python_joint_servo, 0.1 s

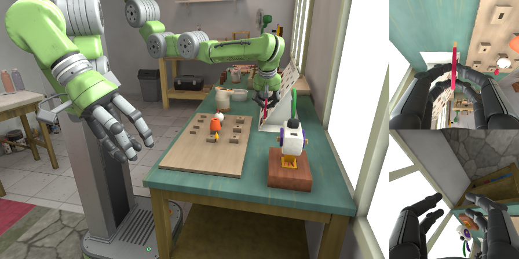R joints 62 1 60 79 100 -156 -122, 415 -549 273, 56 -2 -83, -70 53 -49, 44, tips 19 -30 147, 18 30 146, -18 30 146, -18 -30 147. L joints -25 42 39 17 24 -139 71, 625 80 163, 0 51 -86, -100 0 0, 1, tips 19 8 145, 18 -9 146, -18 -10 146, -18 7 146. Torso joints 689. Base. Camera 642 -904 490, -27 87 -41, 96 28 -4
right.servo_j([1.080, 0.012, 1.043, 1.375, 1.749, -2.723, -2.125])
right.gripper.move(0.044)
right.move_thumb(0.019, -0.030, 0.147)
right.move_index(0.018, 0.030, 0.146)
right.move_middle(-0.018, 0.030, 0.146)
right.move_ring(-0.018, -0.030, 0.147)
left.servo_j([-0.429, 0.726, 0.688, 0.290, 0.413, -2.428, 1.242])
left.gripper.move(0.001)
left.move_thumb(0.019, 0.008, 0.145)
left.move_index(0.018, -0.009, 0.146)
left.move_middle(-0.018, -0.010, 0.146)
left.move_ring(-0.018, 0.007, 0.146)
torso.move(0.689)
base.move(0.000, 0.000, 0.000)

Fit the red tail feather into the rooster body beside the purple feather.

right.servo_j([1.095, 0.008, 1.049, 1.371, 1.763, -2.727, -2.129])
right.move_index(0.018, 0.030, 0.147)
right.move_middle(-0.018, 0.030, 0.147)
left.servo_j([-0.437, 0.705, 0.719, 0.290, 0.421, -2.445, 1.256])
left.gripper.move(0.000)
left.move_thumb(0.019, -0.024, 0.124)
left.move_index(0.018, 0.036, 0.109)
left.move_middle(-0.018, 0.036, 0.109)
left.move_ring(-0.018, -0.038, 0.109)
base.move(0.027, 0.011, 0.000)
